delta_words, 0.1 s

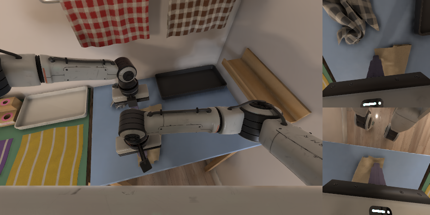R -68 560 155, 0 100 0, -98 0 -22, 0. L -113 560 337, 1 100 -4, 97 0 22, 0. Base. Head 0 56. Camera 574, 0 83 56, 100 0 0

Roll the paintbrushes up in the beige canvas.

R left 1 tipaway 0 L left 2 near 1 tipaway 0 B500500500
